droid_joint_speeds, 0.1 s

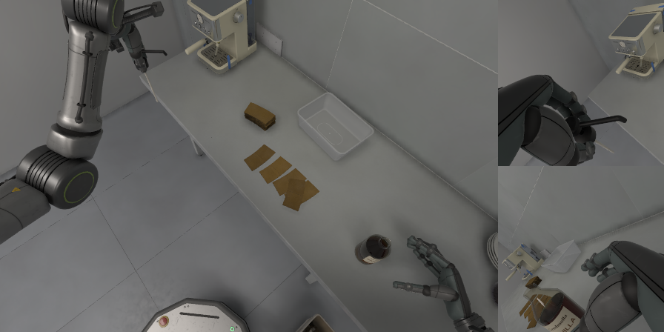R joints -9 51 45 159 -66 -40, 417 -667 104, 44 87 -24, 89 -45 0, 114, tips 18 -13 147, 25 124 148, 5 124 149, -15 121 146, -33 118 125. L joints 64 -6 78 -24 -110 37, 793 70 421, 2 1 -100, -88 -47 -2, 24, tips 18 -34 148, 29 -76 149, 7 -76 149, -12 -51 66, -26 -50 61. Torso joints 877. Camera 260 -273 900, 47 7 -88, 9 -100 -3

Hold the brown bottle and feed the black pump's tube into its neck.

[-0.09, -0.12, 0.40, -0.01, 0.41, 0.01, 0.03, 0.000, 0.039, 0.010, 0.000, -0.039, 0.000, 0.000, -0.040, 0.000, -0.001, -0.036, -0.002, 0.000, 0.011, 0.000, 0.00, 0.00, 0.00, 0.00, 0.00, 0.00, 0.93, 0.000, 0.000, 0.000, 0.000, 0.000, 0.000, 0.000, 0.000, 0.000, 0.000, 0.000, 0.000, 0.000, 0.000, 0.000, 0.000]
